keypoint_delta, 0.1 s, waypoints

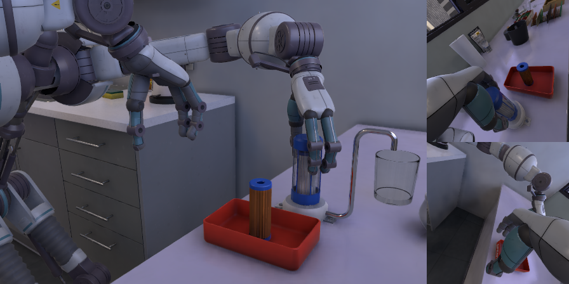R -95 175 665, -1 100 0, 73 0 69, 85, tips 21 5 154, 30 111 155, 6 111 155. L 182 242 712, -1 100 0, -20 0 98, 72, tips 21 -11 154, 30 -105 155, 5 -104 155. Camera 367, -1 28 96, 100 2 0

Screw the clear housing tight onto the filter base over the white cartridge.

R500500500497500496504500502t500500500i500500500m500500500 L500501501485501497519499498t500499500i500500500m500501500
